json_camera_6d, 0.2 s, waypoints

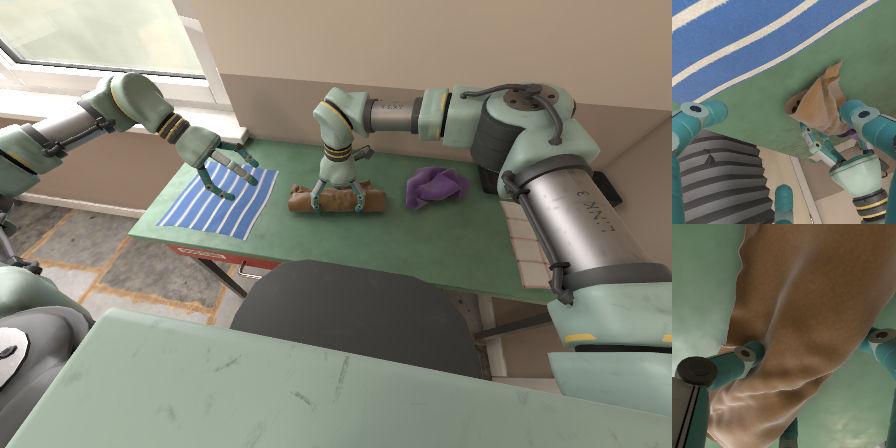R 5 -74 623, 0 56 83, 1 83 -56, 89, tips 0 -27 150, 54 37 146, -53 36 146. L -225 -110 553, 63 51 58, 16 -82 55, 103, tips 0 60 147, 51 -30 147, -51 -30 147. Base. Head 10 56. Camera 1247, 0 -56 -83
{"right": {"position": [0.005, -0.074, 0.623], "rotation": [1.000, -0.012, 0.006, 0.013, 0.831, -0.556], "gripper": 0.089, "thumb": [0.000, -0.027, 0.150], "index": [0.054, 0.037, 0.146], "middle": [-0.053, 0.036, 0.146]}, "left": {"position": [-0.225, -0.110, 0.553], "rotation": [-0.756, 0.259, 0.601, 0.159, -0.818, 0.553], "gripper": 0.103, "thumb": [0.000, 0.060, 0.147], "index": [0.051, -0.030, 0.147], "middle": [-0.051, -0.030, 0.147]}, "base": [0.000, 0.000, 0.000], "head": [0.173, 0.976]}

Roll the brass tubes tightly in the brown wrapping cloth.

{"right": {"position": [0.005, -0.072, 0.624], "rotation": [1.000, -0.011, 0.005, 0.012, 0.830, -0.558], "gripper": 0.073, "thumb": [0.000, -0.018, 0.147], "index": [0.053, 0.031, 0.146], "middle": [-0.052, 0.030, 0.147]}, "left": {"position": [-0.226, -0.110, 0.553], "rotation": [-0.756, 0.259, 0.601, 0.159, -0.818, 0.553], "gripper": 0.103, "thumb": [0.000, 0.060, 0.147], "index": [0.051, -0.030, 0.147], "middle": [-0.051, -0.030, 0.147]}, "base": [0.000, 0.000, 0.000], "head": [0.172, 0.976]}
